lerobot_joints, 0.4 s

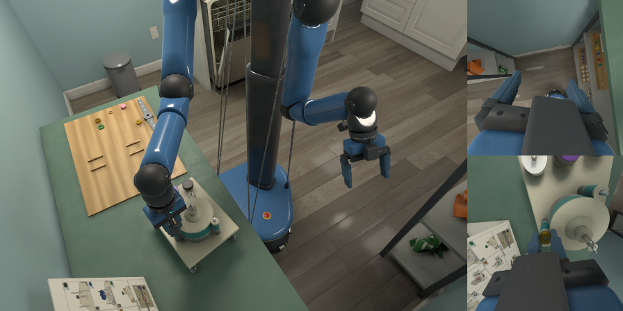R joints -29 50 48 0 -98 139, 623 84 170, 0 0 -100, -94 34 0, 23. L joints 58 -9 145 0 -109 -18, 255 497 237, 24 40 -88, 66 -73 -15, 94. Torso joints 809. Base. Camera 838 447 930, -53 -35 -78, -52 86 -4
{"right_j1.pos": -28.8, "right_j2.pos": 49.5, "right_j3.pos": 48.4, "right_j4.pos": 0.1, "right_j5.pos": -97.8, "right_j6.pos": 138.8, "right_grip.pos": 25, "left_j1.pos": 58.1, "left_j2.pos": -8.7, "left_j3.pos": 145.4, "left_j4.pos": -0.2, "left_j5.pos": -108.7, "left_j6.pos": -18.1, "left_grip.pos": 100, "t1.pos": 809.2, "forward.pos": 0.0, "left.pos": 0.0, "turn_left.pos": 0.0}

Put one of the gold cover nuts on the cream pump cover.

{"right_j1.pos": -28.8, "right_j2.pos": 49.6, "right_j3.pos": 48.4, "right_j4.pos": 0.0, "right_j5.pos": -97.9, "right_j6.pos": 161.5, "right_grip.pos": 36, "left_j1.pos": 58.1, "left_j2.pos": -8.7, "left_j3.pos": 145.3, "left_j4.pos": -0.2, "left_j5.pos": -108.7, "left_j6.pos": -18.1, "left_grip.pos": 100, "t1.pos": 809.3, "forward.pos": -0.2, "left.pos": -0.1, "turn_left.pos": 0.0}
